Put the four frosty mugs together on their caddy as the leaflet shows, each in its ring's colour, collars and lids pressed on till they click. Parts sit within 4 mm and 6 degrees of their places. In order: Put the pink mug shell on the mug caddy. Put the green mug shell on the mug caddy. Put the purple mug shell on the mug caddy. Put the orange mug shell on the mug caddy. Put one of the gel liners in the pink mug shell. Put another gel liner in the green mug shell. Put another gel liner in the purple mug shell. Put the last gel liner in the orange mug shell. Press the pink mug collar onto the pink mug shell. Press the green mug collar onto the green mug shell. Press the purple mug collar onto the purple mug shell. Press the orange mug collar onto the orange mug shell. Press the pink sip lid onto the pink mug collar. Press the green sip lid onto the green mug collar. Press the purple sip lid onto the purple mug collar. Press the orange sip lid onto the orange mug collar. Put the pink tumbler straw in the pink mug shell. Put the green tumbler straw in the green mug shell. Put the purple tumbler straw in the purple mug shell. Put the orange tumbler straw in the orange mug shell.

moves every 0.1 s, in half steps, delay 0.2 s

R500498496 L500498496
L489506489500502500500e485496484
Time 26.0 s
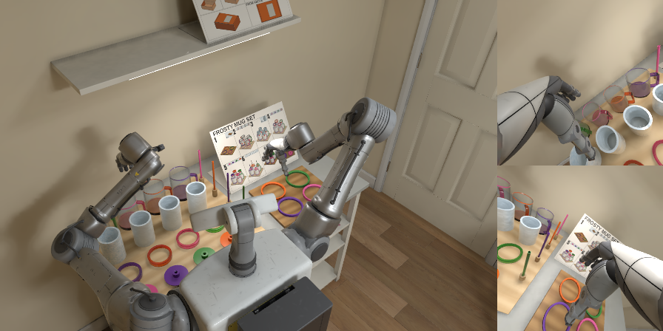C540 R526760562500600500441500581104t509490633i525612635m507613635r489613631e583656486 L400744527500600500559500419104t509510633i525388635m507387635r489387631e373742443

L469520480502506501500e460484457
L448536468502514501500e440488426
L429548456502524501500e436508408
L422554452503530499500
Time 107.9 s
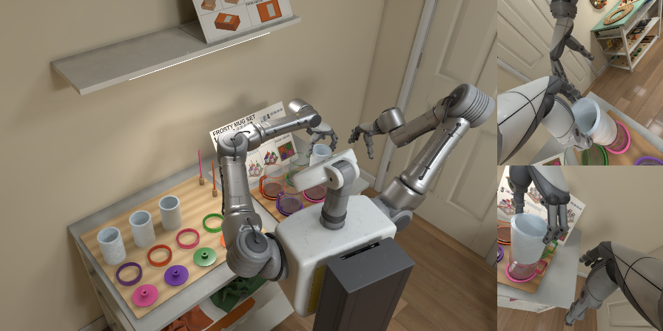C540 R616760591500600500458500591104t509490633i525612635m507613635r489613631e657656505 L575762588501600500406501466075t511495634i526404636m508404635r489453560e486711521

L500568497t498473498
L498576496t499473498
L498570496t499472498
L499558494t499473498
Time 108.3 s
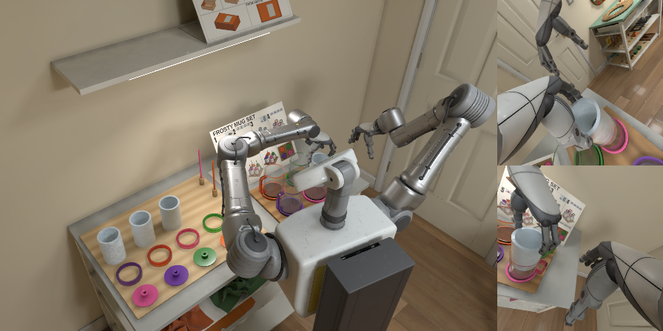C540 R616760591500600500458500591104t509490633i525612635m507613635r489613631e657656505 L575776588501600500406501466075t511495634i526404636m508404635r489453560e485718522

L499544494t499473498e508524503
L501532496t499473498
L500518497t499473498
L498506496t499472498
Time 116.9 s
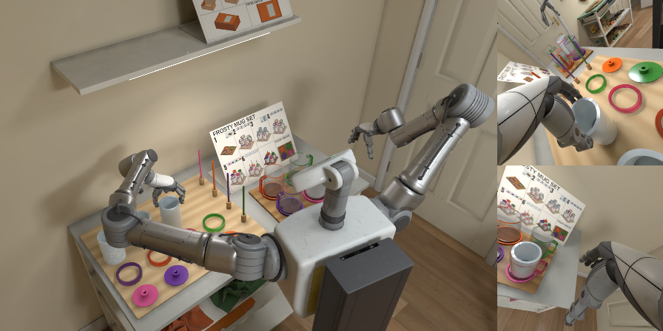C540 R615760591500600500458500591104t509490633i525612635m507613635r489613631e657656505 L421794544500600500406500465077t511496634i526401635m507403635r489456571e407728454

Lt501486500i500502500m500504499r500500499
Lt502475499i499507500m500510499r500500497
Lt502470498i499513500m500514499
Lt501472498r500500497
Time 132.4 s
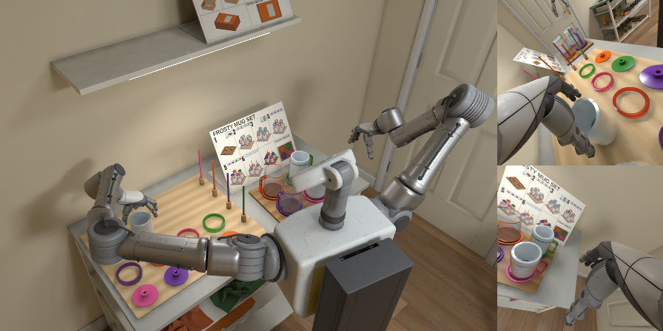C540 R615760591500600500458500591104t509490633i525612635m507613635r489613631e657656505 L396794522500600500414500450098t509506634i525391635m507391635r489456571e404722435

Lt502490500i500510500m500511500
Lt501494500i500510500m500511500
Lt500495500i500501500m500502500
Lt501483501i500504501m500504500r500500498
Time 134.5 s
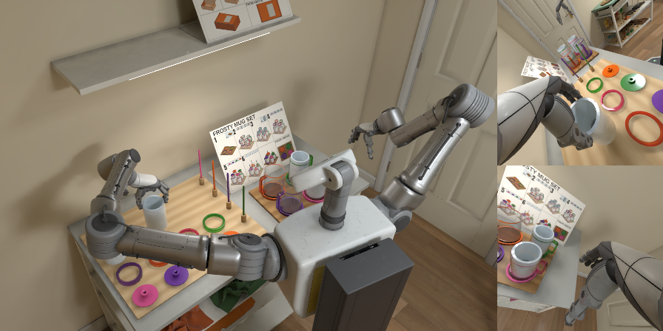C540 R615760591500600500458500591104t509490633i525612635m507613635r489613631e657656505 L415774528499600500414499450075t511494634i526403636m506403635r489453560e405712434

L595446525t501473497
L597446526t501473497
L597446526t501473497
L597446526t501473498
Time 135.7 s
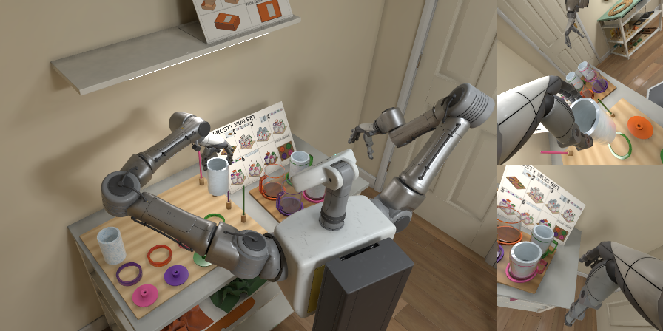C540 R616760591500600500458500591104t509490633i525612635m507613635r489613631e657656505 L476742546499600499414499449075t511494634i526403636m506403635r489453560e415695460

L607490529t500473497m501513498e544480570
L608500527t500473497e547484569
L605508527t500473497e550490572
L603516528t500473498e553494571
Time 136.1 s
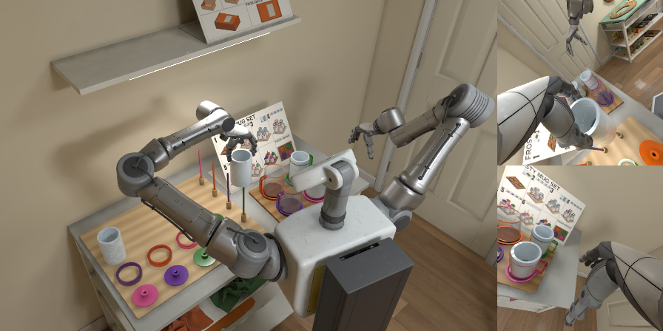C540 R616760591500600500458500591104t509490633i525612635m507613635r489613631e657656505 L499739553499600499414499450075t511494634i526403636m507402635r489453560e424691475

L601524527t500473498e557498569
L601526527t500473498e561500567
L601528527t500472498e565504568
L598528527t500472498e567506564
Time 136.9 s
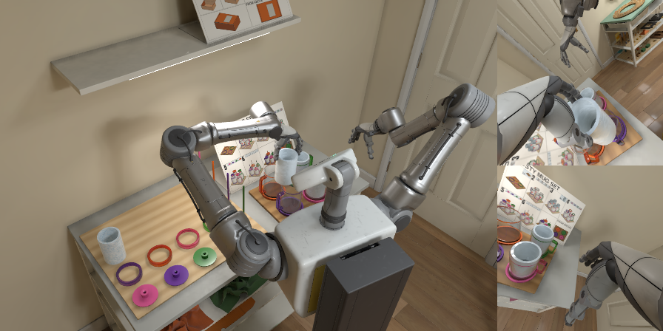C540 R616761591500600500458500591104t509490633i525612635m507613635r489613631e657656505 L541749565499600499414499450075t511494634i526403636m507403635r489453560e450690501

L509502501t500472497e509506509
L503500500t500472497e505504503
L501498498501500498500t500472497
Lt500473498
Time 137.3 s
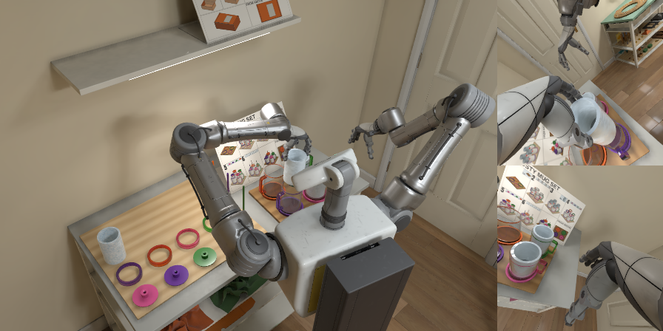C540 R616760591500600500458500591104t509490633i525612635m507613635r489613631e657656505 L546750566500600500414499450075t511494634i526403636m507403635r489453560e453690503

Lt500473498
Lt500473498
L498498496t500473497
L496498495t500472497
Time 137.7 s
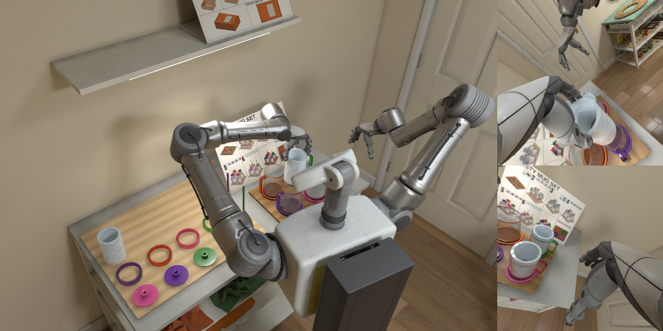C540 R616760591500600500458500591104t509490633i525612635m507613635r489613631e657656505 L546751566500600500414500450075t511494634i526403636m507403635r489453560e453690503

L496498495t500473498
L496498495t500473498
Lt500473498
Lt500472498
Lt500473498
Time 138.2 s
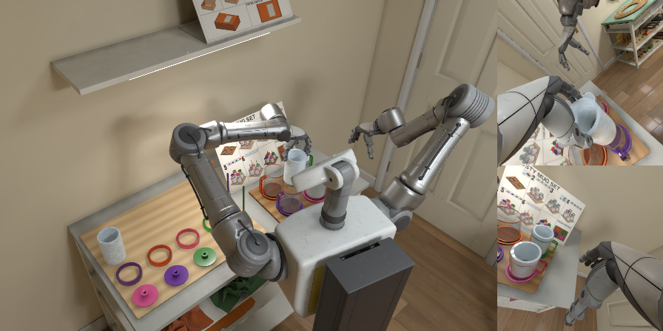C540 R616760591500600500458500591104t509490633i525612635m507613635r489613631e657656505 L546751566500600500414500450075t511494634i526403636m507403635r489453560e452690503

Lt500472497
Lt500472497
Lt500472497
Lt500473498m500513499
Lt500473498
Lt500473498
Lt500473498
L500508497t500473498
L497528498t500473498
L497540498498500499500t500472498
L497538498t500472498
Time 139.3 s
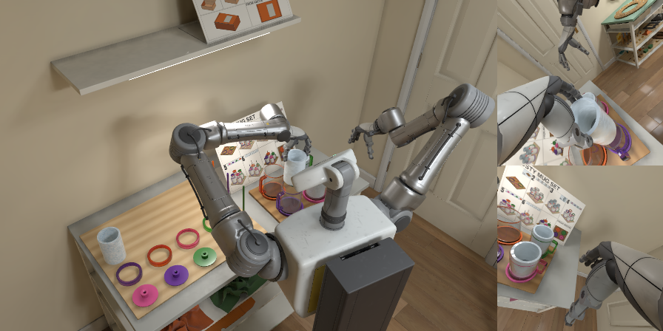C540 R616760591500600500458500591104t509490633i525612635m507613635r489613631e657656505 L546752566500600500414500450075t511494634i526403636m507403635r489453560e452692503

L498534496t500473498
L499532494t500473497
L501538496t500473497e501518508
L500554497t500473497e502526511
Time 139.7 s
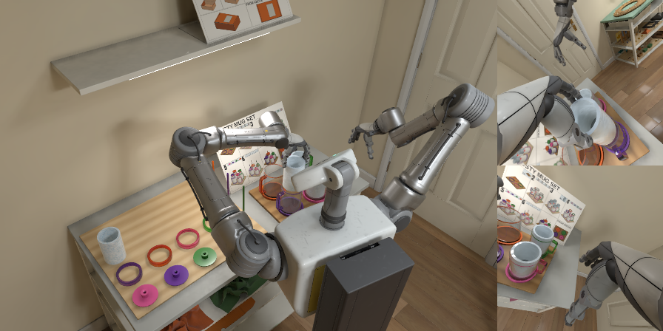C540 R616760591500600500458500591104t509490633i525612635m507613635r489613631e657656505 L545760566501600499414500450075t511494634i526403636m507402635r489453560e452696504

L498568499t500473498e501538513
L498576496t500473498e500548514
L498572496t500473498e502546514
L498560496t500473498e502540511
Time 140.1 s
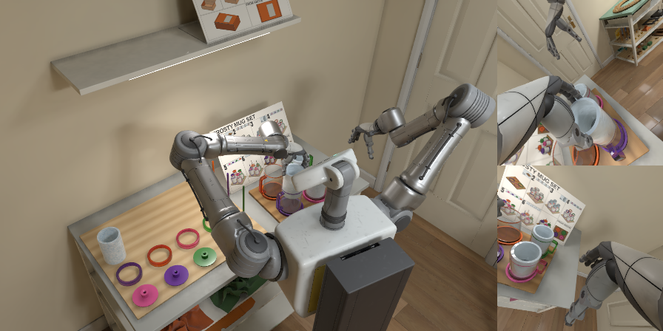C540 R616760591500600500458500591104t509490633i525612635m507613635r489613631e657656505 L546771566501600499414500450075t511494634i526403636m507402635r489453560e452701506

L501546496t500473498e501534508
L501534496t500473498e503526507
L500522497t500473498
Lt500473498
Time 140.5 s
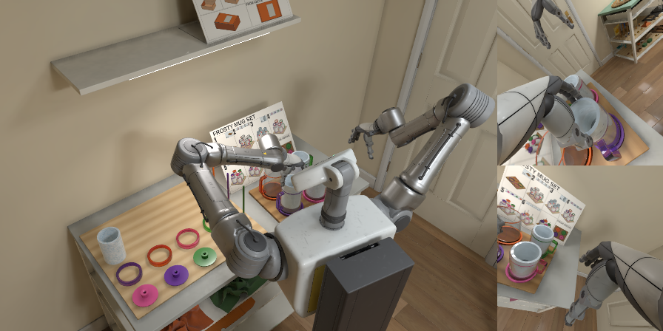C540 R616760591500600500458500591104t509490633i525612635m507613635r489613631e657656505 L546786566501600499414500450075t511494634i526403636m507403635r489453560e452710509

Lt500472498
Lt500472498
Lt500473498
L500498497t500473498
Lt500473497
Lt500472497
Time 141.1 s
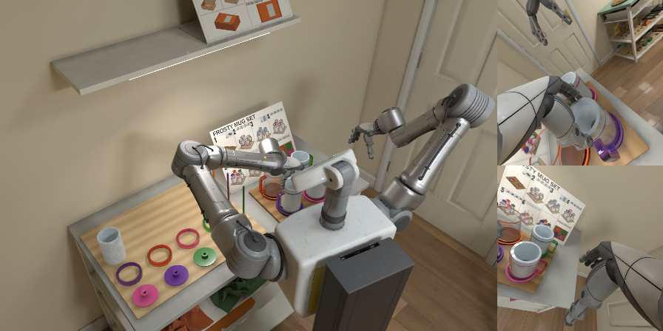C540 R616760591500600500458500591104t509490633i525612635m507613635r489613631e657656505 L546788566501600499414500450075t511494634i526403636m507403635r489453560e452711509

L501498498501500498500t500473498
Lt500473498
Lt500473498
Lt500473498
Lt500478498i498511500m500510499
Lt500492500i499504500m500504500
Lt500501500i500499500m500499500
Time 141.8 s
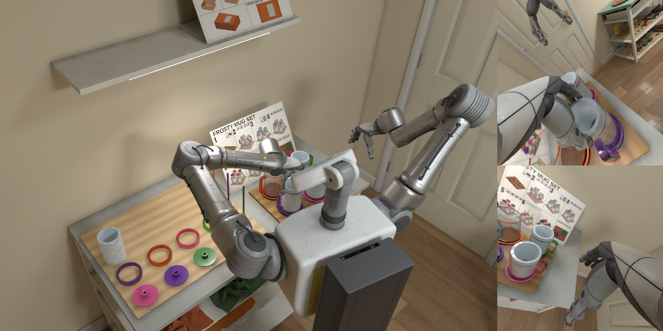C540 R616760591500600500458500591104t509490633i525612635m507613635r489613631e657656505 L546788566501600499414501450078t511496634i526402636m507402635r489453560e452712509

hold
Li500499500m500499500
Lt500500501i500499500m500499500
Lt500502500i500497500m500497500
Lt499506500i500494500m500494500r500501503
Li500495500m500496500r500501505
Lt499503500i500498500r500501506
L498496496r500501506
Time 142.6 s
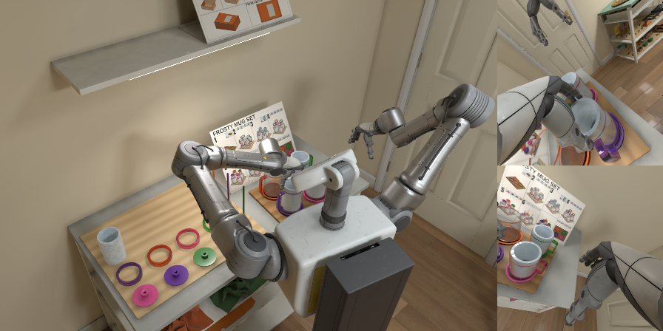C540 R616760591500600500458500591104t509490633i525612635m507613635r489613631e657656505 L546788566501600499414501450087t510500634i526397636m507397636r489454562e452712509

L493476495r500501505
L490454493t500502500i500498500m500497500r500502504
L471442485t499506500i500495500m500494500r500502503
L450442477i500495500
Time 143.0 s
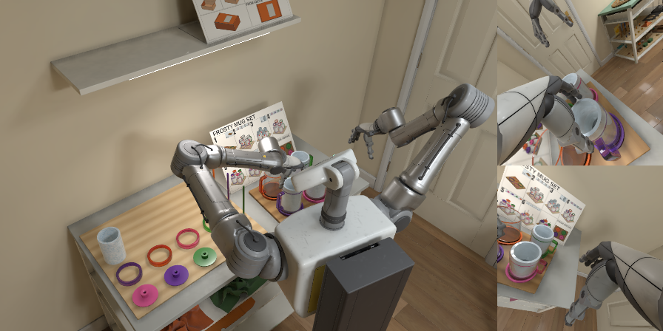C540 R616761591500600500458500591104t509490633i525612635m507613635r489613631e657656505 L545785566501600499414501450090t510502634i526396636m507396635r489455569e452710509

L426446470e446464452
L409456463499500502500e436468441
L401464460e432476433
L401468460e434484430
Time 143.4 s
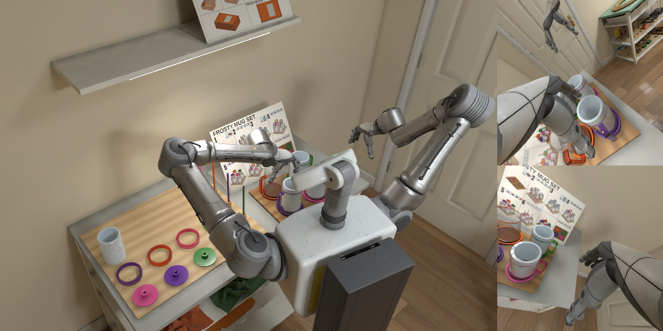C540 R616760591500600500458500591104t509490633i525612635m507613635r489613631e657656505 L533774562501600500414501449101t509508634i526390636m507390635r489457571e443703501

L398472461e437492426
L397480459e439498423
L395488458e443504421
L395496458499500502500e447508422
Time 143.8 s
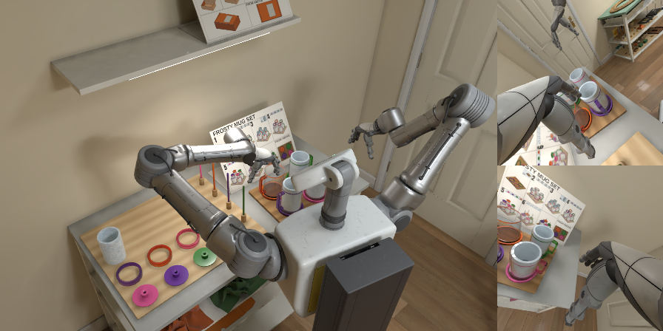C540 R616761591500600500458500591104t509490633i525612635m507613635r489613631e657656505 L510767553501600500414501449101t509508634i526390636m507390635r489457571e425698481

L395498458e451510420
L395500458e457512421
L395502458e463514423
L395504458e470514428
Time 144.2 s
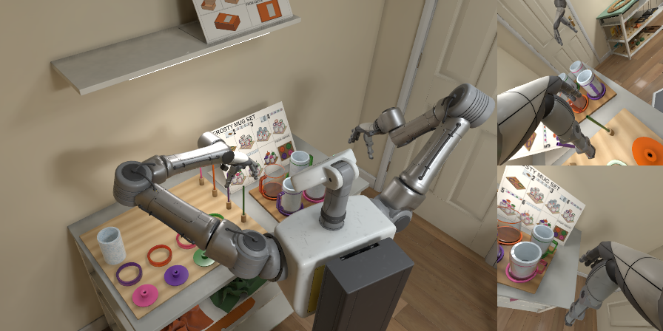C540 R616760591500600500458500591104t509490633i525612635m507613635r489613631e657656505 L490766546501600501414501449101t509508634i526390636m507390635r489457571e417699468

L395504458499500502500e474512426
L395506458e479512432
L395508458e483512434
L394510460e486512439
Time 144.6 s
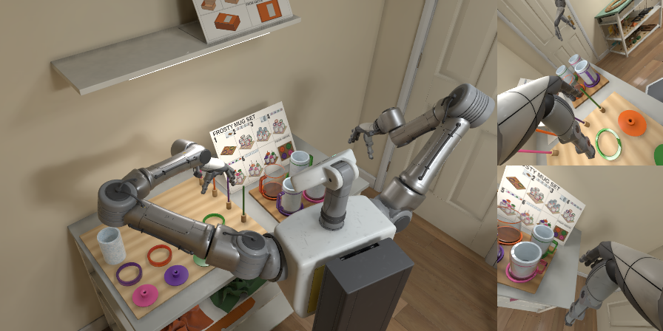C540 R616760591500600500458500591104t509490633i525612635m507613635r489613631e657656505 L469767537500600501414501449101t509508634i526390636m507390635r489457571e410702451

L394510460e490510444
L395510458e493510451
L397510459e495506458
L397510459
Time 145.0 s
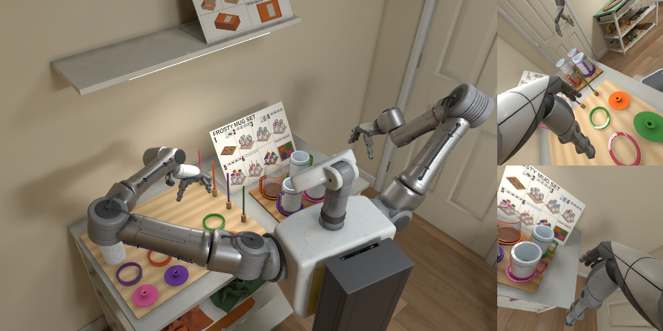C540 R615760591500600500458500591104t509490633i525612635m507613635r489613631e657656505 L444770528501600501414501450101t509508634i526390636m507390635r489457571e406704433

L397510459
L397510459
L397508459
L397510459
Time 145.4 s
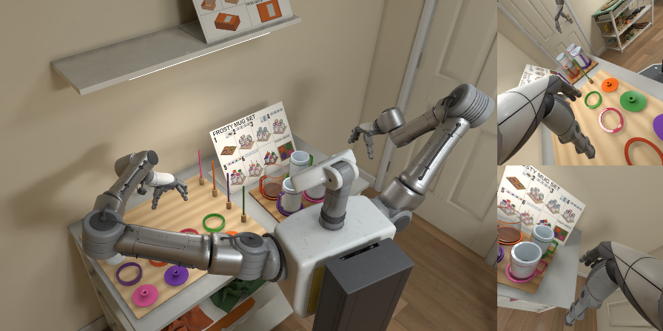C540 R615760591500600500458500591104t509490633i525612635m507613635r489613631e657656505 L422772520501600501414501450101t509508634i526390636m507390635r489457571e406706425

L397510459e499506494
L397510459e499506502
L398508461e498510510
L398510461
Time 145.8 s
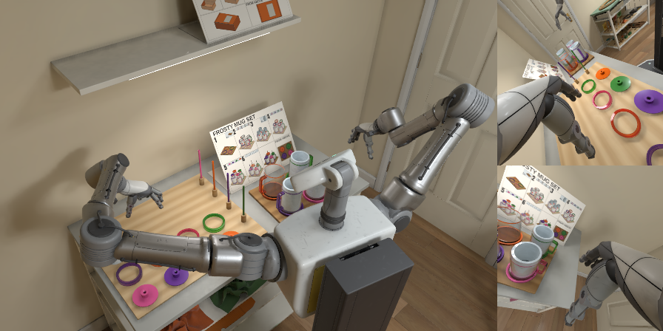C540 R615760591500600500458500591104t509490633i525612635m507613635r489613631e657656505 L400774512501600501414501450101t509508634i526390636m507390635r489457571e406708422

L400508462
L406508463
L429506472
L453504480
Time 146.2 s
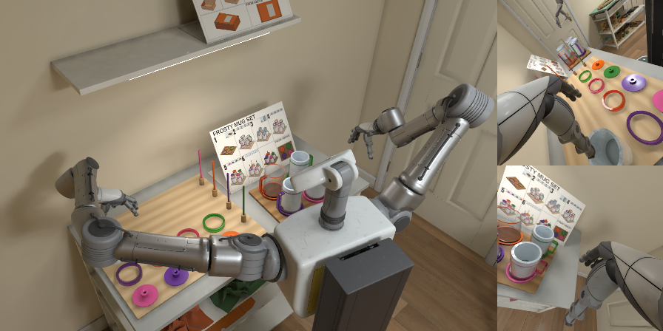C540 R615760591500600500458500591104t509490633i525612635m507613635r489613631e657656505 L379776504501600501414501450101t509508634i526390636m507390635r489457571e405711426

L474502489
L487500494
hold
L501498498
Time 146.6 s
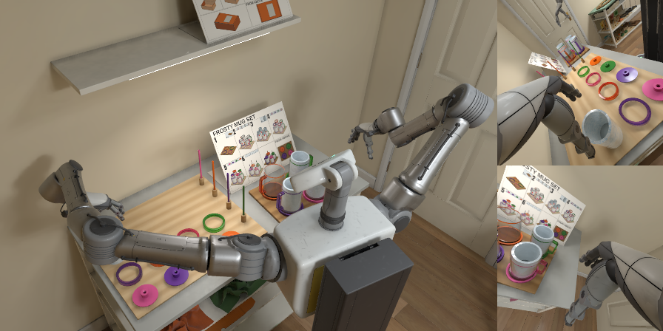C540 R615760591500600500458500591104t509490633i525612635m507613635r489613631e657656505 L372777501501600500414501450101t509508634i526390636m507390635r489457571e404713428

hold
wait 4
L506496499
hold
hold
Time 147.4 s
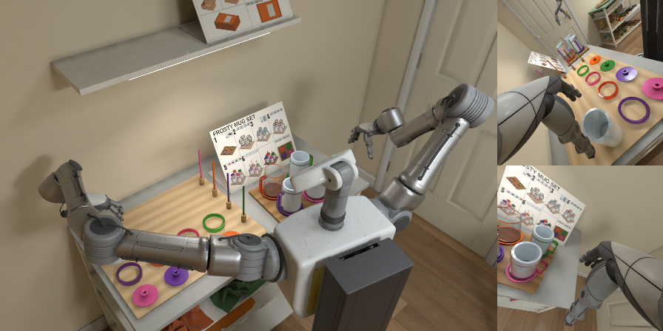C540 R615760591500600500458500591104t509490633i525612635m507613635r489613631e657656505 L371777501500600500414500449101t509508634i526390636m507390635r489457571e404713428

hold
hold
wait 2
L503520500
L503542500e498512513
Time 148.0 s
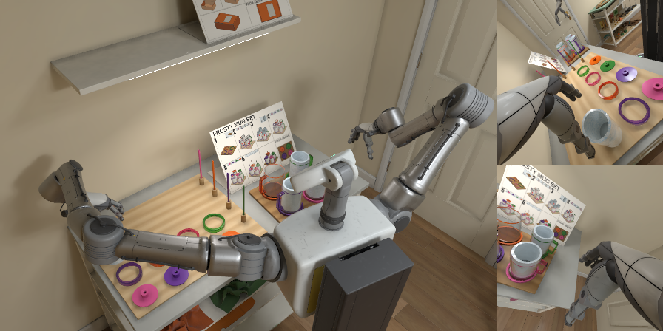C540 R615760591500600500458500591104t509490633i525612635m507613635r489613631e657656505 L372777501500600500414500449101t509508634i526390636m507390635r489457571e404713428

L501556498
L501554498
L501544498
L502530497
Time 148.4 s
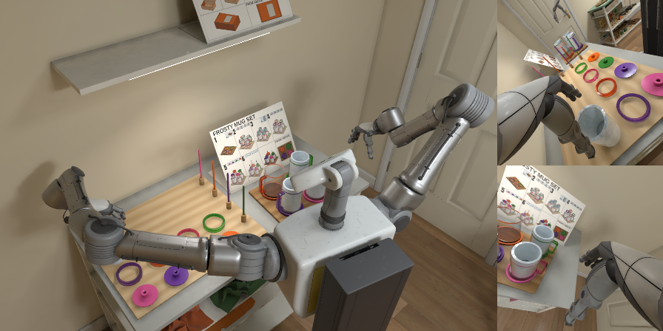C540 R615760591500600500458500591104t509490633i525612635m507613635r489613631e657656505 L372787501500600500414500449101t509508634i526390636m507390635r489457571e404717430

L501522498
L503520500
L503512500
hold
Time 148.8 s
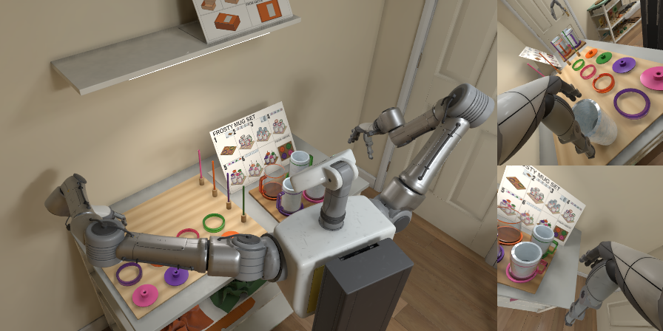C540 R615760590500600500458500591104t509490633i525612635m507613635r489613631e657656505 L372793501500600500414500449101t509508634i526390636m507390635r489457571e404720431

hold
hold
Lt501497500i500503500m500503500
Lt501493500i500507500m500507500
Lt502491500i500509500m500510500
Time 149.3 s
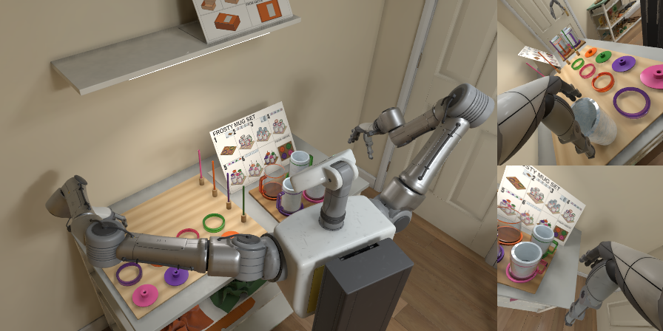C540 R615760591500600500458500591104t509490633i525612635m507613635r489613631e657656505 L372794501500600500414500450100t509507634i526391636m507391635r489457571e404720431

Lt502490500i500510500m500511500
Lt502490500i500510500m500511500
Li500504500m500506500
Lt500491500m500503499r500500499
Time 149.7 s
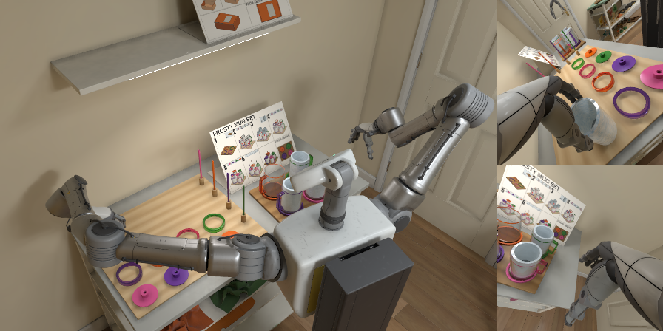C540 R615760591500600500458500591104t509490633i525612635m507613635r489613631e657656505 L372794501500600500414500449079t511497634i526402636m507401635r489457571e404720431

Lt501480500i499506500m499507499r500500497
Lt501472499i499511501m499511499
Lt501474499r500500497
Lt501472498i499515500m500515499r500500497
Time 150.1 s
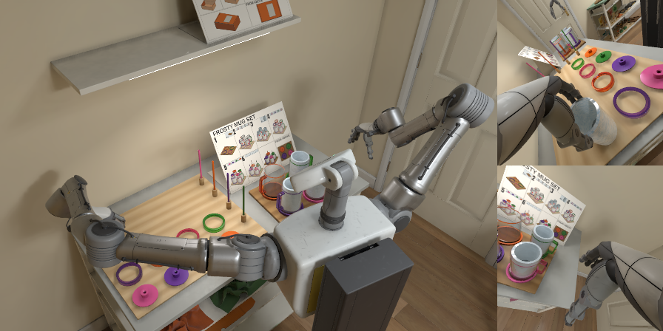C540 R615760591500600500458500591104t509490633i525612635m507613635r489613631e657656505 L372794501500600500414500449076t511495634i526402636m507403635r489457569e404720431

Lt501473497m500515498r500500497
Lt501473497r500500497
Lt501472497r500499497
Lt501472498r500499497
L506484499t501472498r500499497
